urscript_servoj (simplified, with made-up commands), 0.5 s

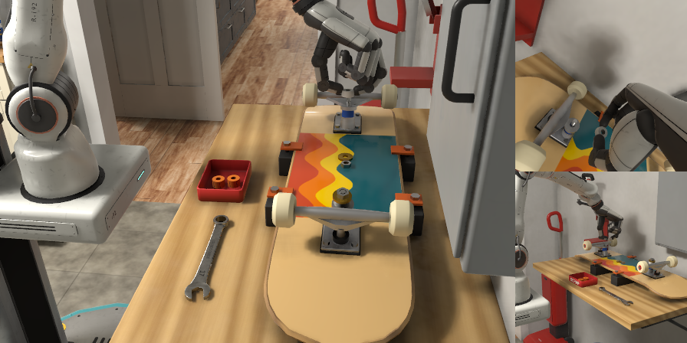R joints -18 6 105 -38 43 22, 644 135 151, -1 -11 -99, 100 -1 -1, 6, tips 25 46 155, 25 85 157, 9 61 91, -14 58 82, -30 58 74. Torso joints 492. Base. Camera 647 -903 573, -16 85 -50, 99 16 -4
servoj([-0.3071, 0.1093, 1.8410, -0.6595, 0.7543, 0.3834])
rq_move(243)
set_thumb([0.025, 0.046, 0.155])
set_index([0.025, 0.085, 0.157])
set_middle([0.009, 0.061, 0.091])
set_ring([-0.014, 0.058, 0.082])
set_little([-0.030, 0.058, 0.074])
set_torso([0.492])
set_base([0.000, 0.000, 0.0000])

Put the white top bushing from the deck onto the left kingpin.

servoj([-0.4628, 0.2026, 1.7516, -0.8840, 0.8952, 0.5435])
rq_move(255)
set_thumb([0.025, 0.050, 0.153])
set_index([0.026, 0.080, 0.155])
set_middle([0.009, 0.064, 0.089])
set_ring([-0.014, 0.060, 0.080])
set_little([-0.030, 0.059, 0.073])
